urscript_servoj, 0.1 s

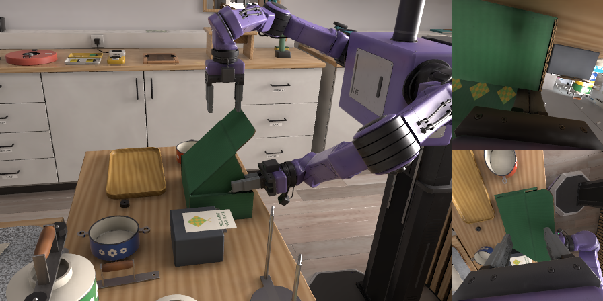R joints 111 10 79 71 -32 -111 2, 538 4 265, -1 -1 -100, -100 -4 1, 65. L joints 85 38 50 121 -164 -110 159, 525 142 101, 99 4 -14, -4 100 1, 6. Torso joints 748. Base. Camera 705 1001 603, -16 -89 -42, -99 16 3
servoj([1.9293, 0.1747, 1.3861, 1.2336, -0.5643, -1.9367, 0.0411]) # right
rq_move(77) # right
servoj([1.4891, 0.6666, 0.8741, 2.1193, -2.8642, -1.9188, 2.7677]) # left
rq_move(238) # left
set_torso([0.748])
set_base([0.000, 0.000, 0.0000])

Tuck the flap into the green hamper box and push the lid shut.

servoj([1.8936, 0.1704, 1.3734, 1.3028, -0.6457, -1.8469, 0.0636]) # right
servoj([1.4864, 0.6642, 0.8750, 2.1162, -2.8632, -1.9196, 2.7692]) # left
rq_move(245) # left
